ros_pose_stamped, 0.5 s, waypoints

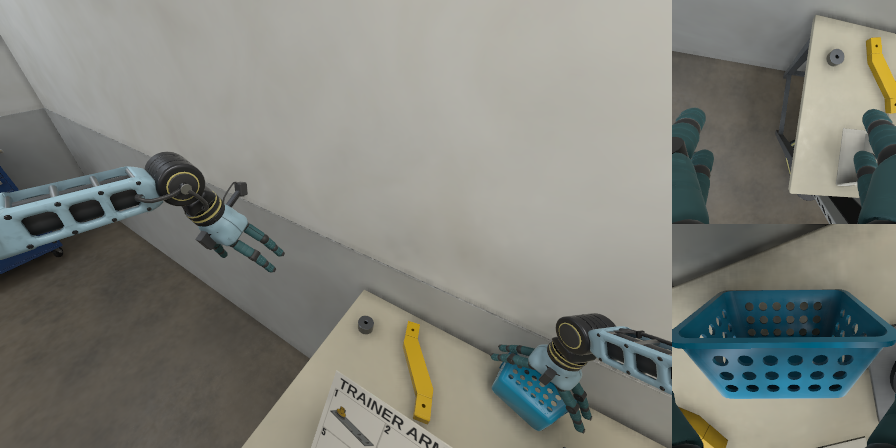R 519 -365 98, 2 -1 -100, -66 -75 0, 112, tips 19 -91 116, 19 91 116, -19 91 115, -19 -91 116. L 525 290 378, 31 -21 -93, -25 -96 14, 112, tips 19 66 131, 19 -66 131, -19 -66 131, -19 66 131. Base. Head 12 38. Camera 140 19 790, 77 17 -61, 22 -98 0
right_pose: {position: {x: 0.5186, y: -0.3647, z: 0.0982}, orientation: {x: 0.937, y: -0.350, z: 0.009, w: 0.002}}
right_gripper: {position: 0.1117}
right_thumb: {thumb_x: 0.0186, thumb_y: -0.0911, thumb_z: 0.1157}
right_index: {index_x: 0.0186, index_y: 0.0911, index_z: 0.1155}
right_middle: {middle_x: -0.0186, middle_y: 0.0912, middle_z: 0.1154}
right_ring: {ring_x: -0.0186, ring_y: -0.0907, ring_z: 0.1159}
left_pose: {position: {x: 0.5250, y: 0.2904, z: 0.3782}, orientation: {x: 0.975, y: -0.113, z: 0.167, w: 0.090}}
left_gripper: {position: 0.1117}
left_thumb: {thumb_x: 0.0186, thumb_y: 0.0661, thumb_z: 0.1310}
left_index: {index_x: 0.0186, index_y: -0.0661, index_z: 0.1310}
left_middle: {middle_x: -0.0186, middle_y: -0.0661, middle_z: 0.1310}
left_ring: {ring_x: -0.0186, ring_y: 0.0661, ring_z: 0.1310}
base: {forward: 0.0000, left: 0.0000, turn_left: 0.000}
head: {pan: 0.217, tilt: 0.655}

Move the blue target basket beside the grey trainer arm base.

right_pose: {position: {x: 0.5187, y: -0.3639, z: 0.0955}, orientation: {x: 0.937, y: -0.350, z: 0.011, w: 0.002}}
right_thumb: {thumb_x: 0.0186, thumb_y: -0.0790, thumb_z: 0.1227}
right_index: {index_x: 0.0186, index_y: 0.0781, index_z: 0.1235}
right_middle: {middle_x: -0.0186, middle_y: 0.0782, middle_z: 0.1235}
right_ring: {ring_x: -0.0186, ring_y: -0.0787, ring_z: 0.1229}
left_pose: {position: {x: 0.5249, y: 0.2903, z: 0.3783}, orientation: {x: 0.975, y: -0.113, z: 0.167, w: 0.090}}
base: {forward: -0.0001, left: 0.0001, turn_left: 0.000}
